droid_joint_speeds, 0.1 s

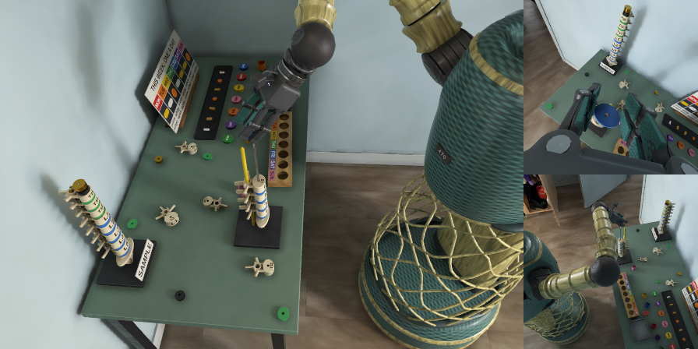R joints 148 36 53 124 -92 -63 86, 683 -102 437, 64 -3 -77, -4 -100 1, 43. Torso joints 567. Base. Camera 800 554 1063, -13 -63 -77, -96 28 -7

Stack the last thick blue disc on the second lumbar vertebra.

[-0.03, 0.00, -0.05, 0.08, -0.14, 0.06, 0.03, 0.69, 0.000, 0.000, 0.000, 0.00]
